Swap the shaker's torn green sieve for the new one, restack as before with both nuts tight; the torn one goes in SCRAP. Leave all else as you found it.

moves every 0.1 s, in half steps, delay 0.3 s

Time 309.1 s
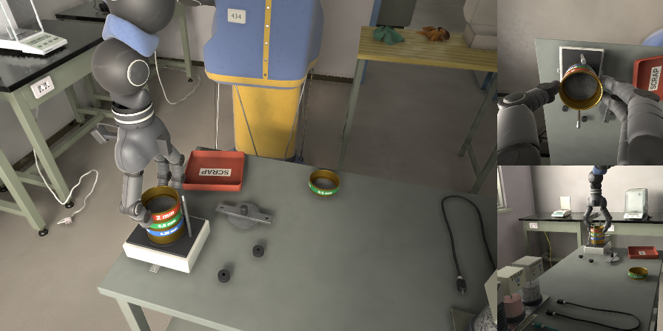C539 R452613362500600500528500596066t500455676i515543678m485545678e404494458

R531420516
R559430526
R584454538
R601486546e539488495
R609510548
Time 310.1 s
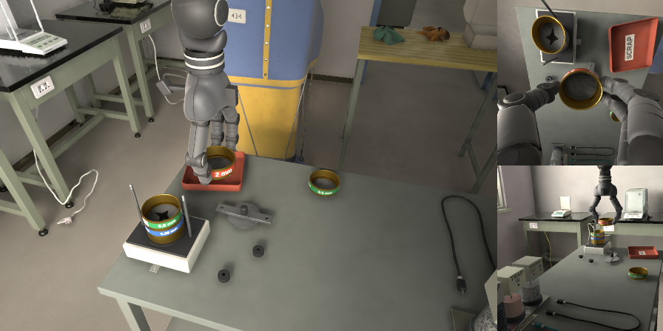C539 R485600376500600500528500596066t500455676i515543678m485544678e418485460

R608532550
R608534550
R606536549
R606536549
R603538546e570530482
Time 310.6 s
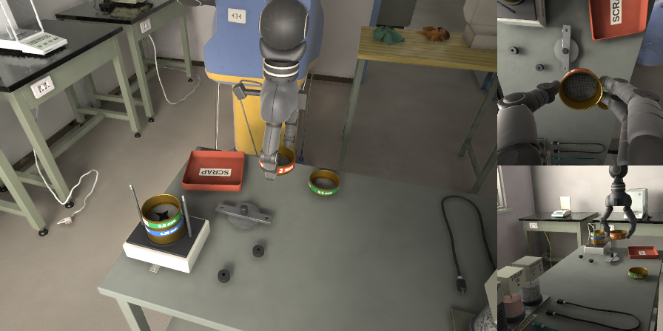C539 R515609390499600499527501596066t500455676i515543678m485544678e433490454

R590538542e565528485
R572532532
R547526523
R525522514
R508510507
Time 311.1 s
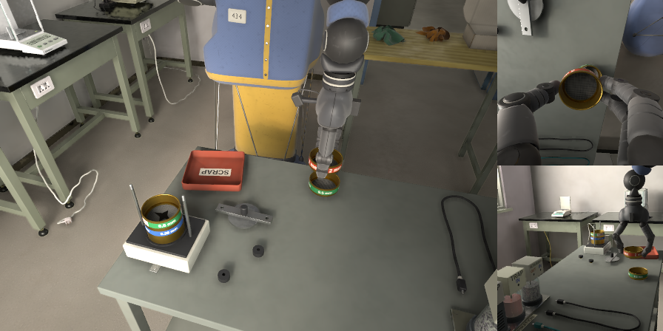C539 R542620402499600500527500596066t500455676i515543678m485544678e451497450

R501500502
hold
hold
R489504501
R478512504
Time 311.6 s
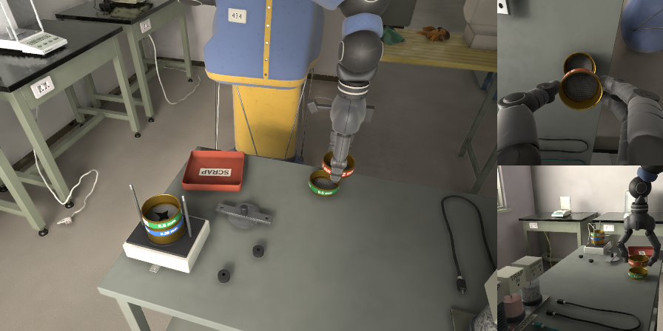C539 R547624404500600500527500596066t500455676i515543678m485544678e453499449

R472522504
R471530506
R482530505
R493520502
R499514502
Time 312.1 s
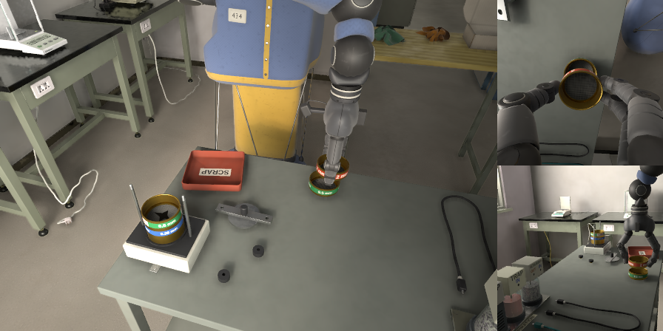C539 R542629405500600500527500596066t500455676i515543678m485544678e448502447

R502512501
R502506501
hold
hold
R501498502
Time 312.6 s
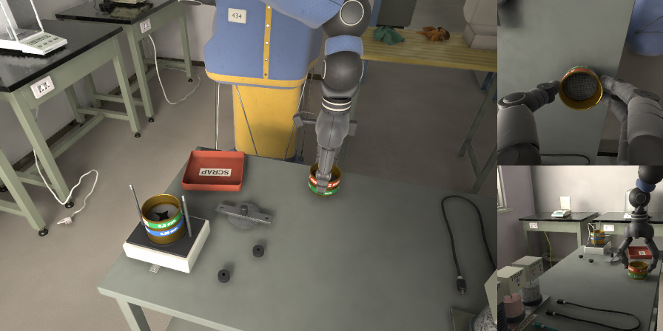C539 R541634405500600500527500596066t500455676i515543678m485544678e447505446

Rt500507499i500495499m500494499
Rt500501500i500499500m500500501
Rt500499500i500502500m500502500
Rt500497500i500503500m500503500
R500500500t500496500i500504500m500504500
Rt500492500i500508500m500507500
R501498502
hold
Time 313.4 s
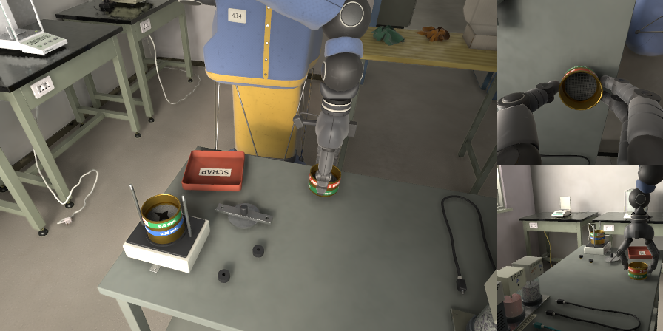C539 R541634405500600500527500596071t500453677i515545678m485547678e447505446

hold
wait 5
R499496502
hold
R502488501
R500474500e502486507
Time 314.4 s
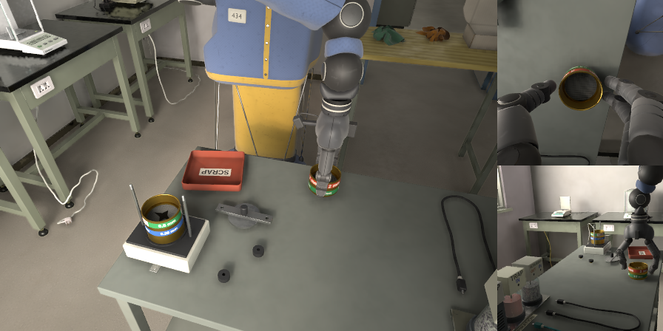C539 R541634405500600500527500596085t500445677i515553678m485553678e447505446

R490456486t500498500i500502500m500502500e495474511
R471440464e483470514
R449438440t500499500e475472513
R431450426e472480510
R418458420e469486507
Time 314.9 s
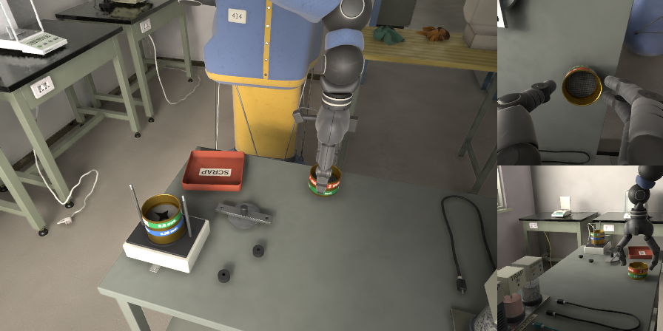C539 R539627402500600500527500596087t500445677i515553678m485554678e445499449

R411466422e467490507
R405470427500502500500e465494506
R403472435
R397472441
R392472448
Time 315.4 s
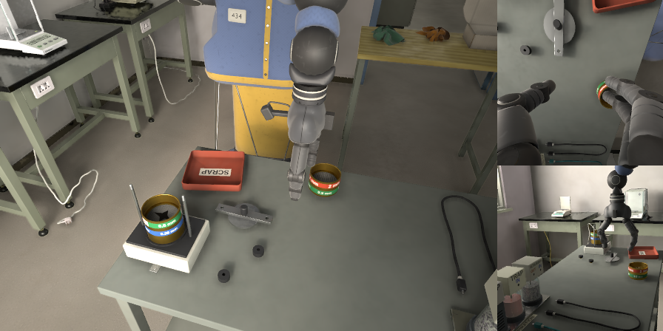C539 R517616382500600500527499596088t500444677i515554678m485555678e436494451

R388474455
R388476463e454490513
R385478471e452490514
R382480481e447492515
R391486487e447496515
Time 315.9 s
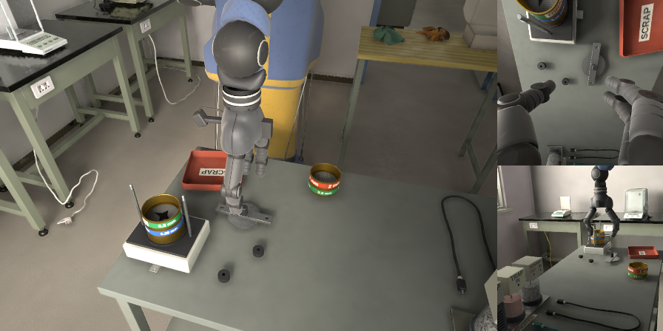C539 R487609366501600501528499596088t500444677i515554678m485555678e422491455

R406492494e454500513
R429500499e466506508
R456506501e479510502
R481508500e492510498
R496504501
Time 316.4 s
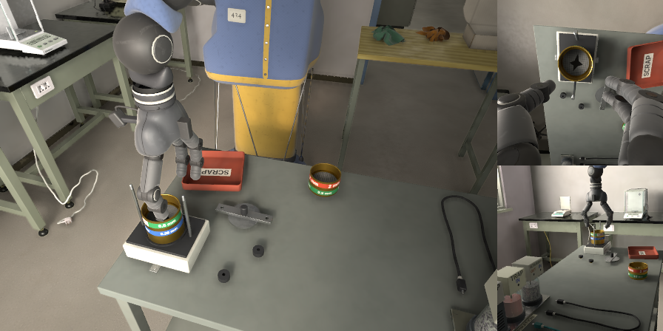C539 R457606362501600500528500596088t500444677i515554678m485555678e407489460

hold
hold
hold
hold
hold
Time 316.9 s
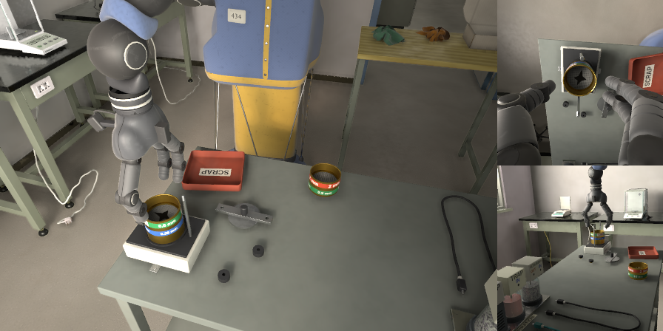C539 R453607362500600500528500596088t500444677i515554678m485555678e406490460

R504496501
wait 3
R502510501
R500524500
R500538500
R502542501t500504500i500496500m500496500e487540481
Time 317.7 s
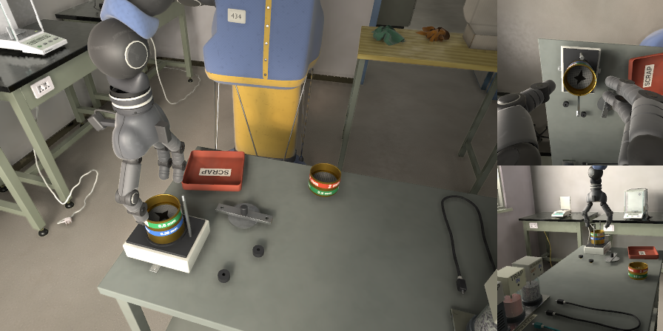C539 R453607362500600500528500596088t500444677i515554678m485555678e406490460

R502536501t500505500i500495500m500495500
R499524502t500505500i500495500m500495500
R501510502t500505500i500495500m500495500
Rt500505500i500495500m500495500
Rt500505500i500495500m500495500
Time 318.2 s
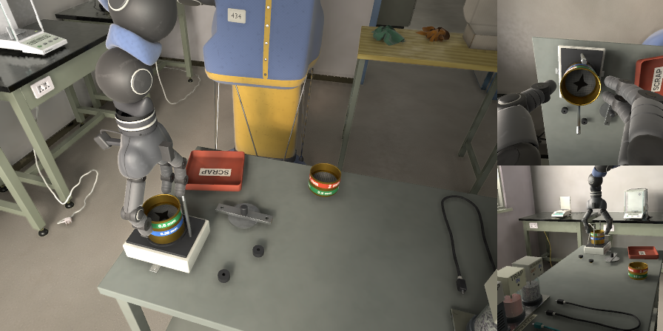C539 R453618361500600501528500596081t500448677i515551678m485551678e404497457

Rt500505500i500495500m500495500
Rt500505500i500495500m500495500
Rt500501500i500499500m500499500
Rt500505500i500497500m500497500
Rt500510498i500493499m500493499
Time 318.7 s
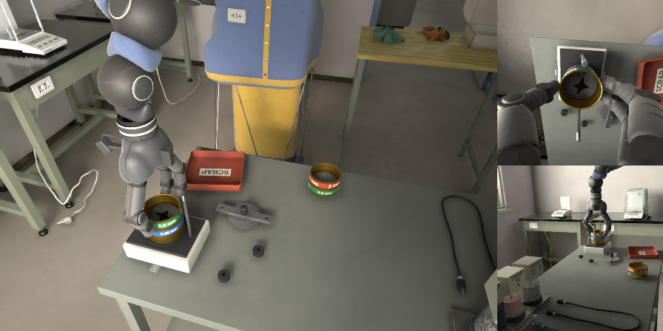C539 R453619361500600500528500596068t500454677i515545678m485545678e403497456

Rt500514498i500490499m500490499
hold
R504494501t500514498i500488499m500488499
R503484503m500488498
R504472507
R508468523498506499500i500489498
R516470545500516500500
R524484570500524500500
R533502590500528500500e454500519
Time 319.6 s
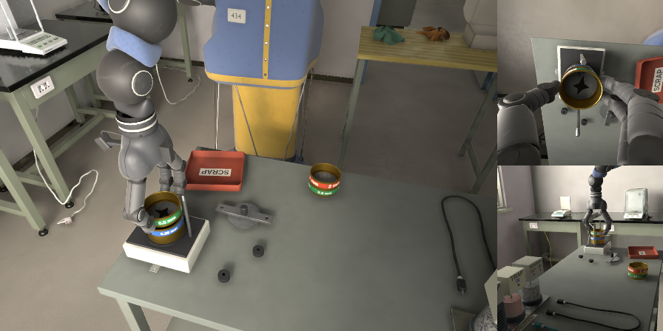C539 R453615363500600500529500596066t500455677i515543678m485544678e402495458

R536514601502530501500e455506518
R537518603502532501500e458510514
R537522603502532499500e459516510
R537524603502530499500e467518506
R534528600502530499500e472520504
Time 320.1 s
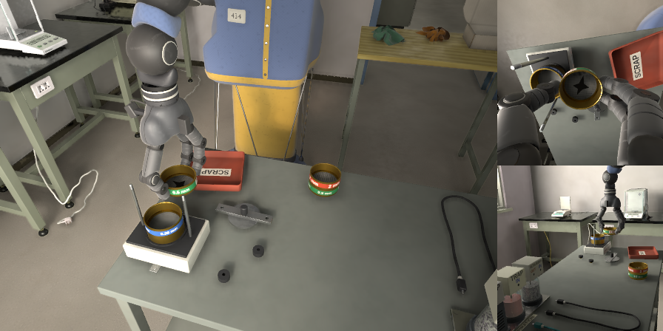C539 R461615385500600499551501586066t500455677i515543678m485544678e390493465

R534530594502532499500
R528528580502532499500
R521528561502528501500
R515524538502520501500
R509518519502512499500
